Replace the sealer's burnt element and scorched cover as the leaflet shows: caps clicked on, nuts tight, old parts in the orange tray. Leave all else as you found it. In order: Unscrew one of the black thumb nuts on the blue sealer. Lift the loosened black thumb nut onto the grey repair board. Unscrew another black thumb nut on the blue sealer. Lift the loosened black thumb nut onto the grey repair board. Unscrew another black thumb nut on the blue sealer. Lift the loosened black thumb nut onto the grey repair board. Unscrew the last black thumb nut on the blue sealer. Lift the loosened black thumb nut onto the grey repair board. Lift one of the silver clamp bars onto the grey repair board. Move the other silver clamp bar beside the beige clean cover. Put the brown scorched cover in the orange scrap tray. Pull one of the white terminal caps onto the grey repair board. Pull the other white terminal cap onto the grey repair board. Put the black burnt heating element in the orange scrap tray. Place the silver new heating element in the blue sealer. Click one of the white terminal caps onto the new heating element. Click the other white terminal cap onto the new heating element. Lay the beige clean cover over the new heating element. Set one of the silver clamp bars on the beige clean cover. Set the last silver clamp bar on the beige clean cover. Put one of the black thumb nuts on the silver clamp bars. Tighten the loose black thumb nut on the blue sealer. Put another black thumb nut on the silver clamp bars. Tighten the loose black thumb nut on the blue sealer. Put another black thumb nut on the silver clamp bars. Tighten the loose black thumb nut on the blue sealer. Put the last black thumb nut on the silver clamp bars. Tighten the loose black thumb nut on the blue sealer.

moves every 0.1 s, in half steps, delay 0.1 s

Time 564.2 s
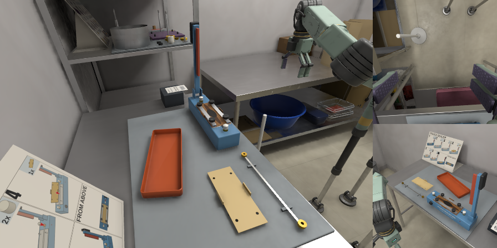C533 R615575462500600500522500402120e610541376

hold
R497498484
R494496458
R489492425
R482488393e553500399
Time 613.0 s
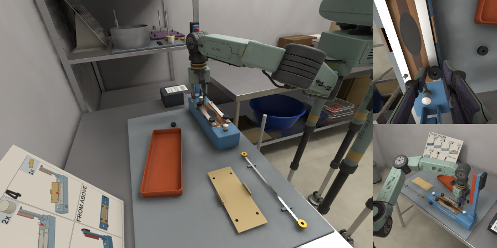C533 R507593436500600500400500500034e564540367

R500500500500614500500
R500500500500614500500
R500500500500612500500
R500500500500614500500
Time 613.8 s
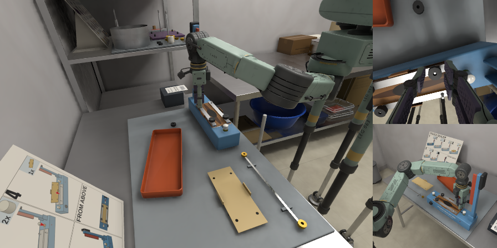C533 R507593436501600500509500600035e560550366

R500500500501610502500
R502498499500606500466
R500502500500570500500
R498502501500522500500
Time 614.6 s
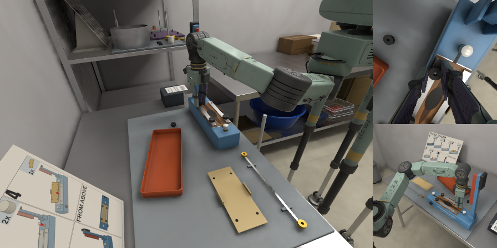C533 R507593436500600500568500573023e560551365

R501498502500400500500
R501498502500400500500
R501498502500402500500
R501498502500402500500
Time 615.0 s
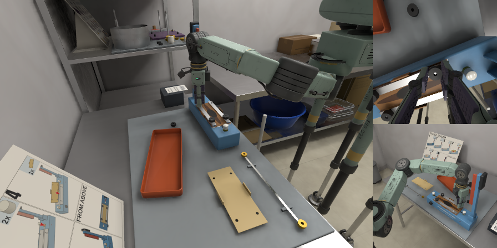C533 R507593436500600500501500600022e562544366

R501498502500400500500e501496502
R501498502500402500500
R499498502500402500500e498502501
R499498502500402500500e498502501
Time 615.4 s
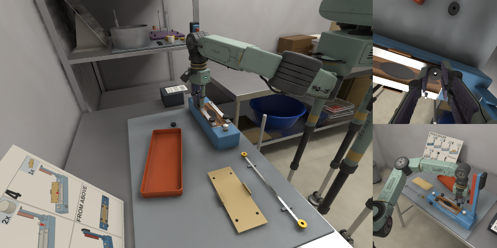C533 R507593436500600500434500575022e563541366

R499498502500402500500
R499498502500400500500e502494501
R499498502500400500500e499504498
R498498501500406500500
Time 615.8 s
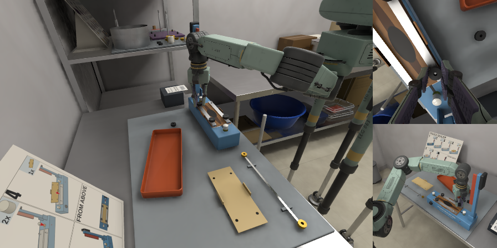C533 R507593436500600500401500513022e564540367

R498498501500440500500
hold
hold
R498498501500500500500
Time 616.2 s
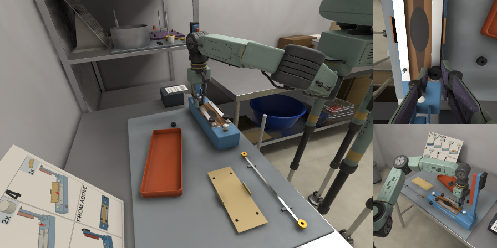C533 R507593436500600500405500469022e564539367

hold
R498498501500508500512
R498498501500548500500
R498498501500588500500e488534493
R500498500500610500500
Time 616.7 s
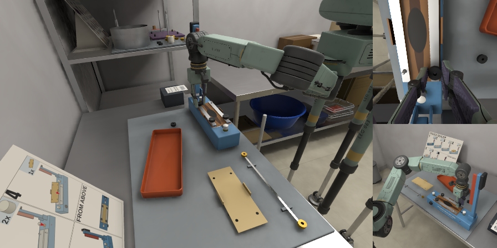C533 R507593437500600500402500481027e564540367

R500500500500612500500
R500502500500612500500
R500502500500612500500
R500500500500610500500
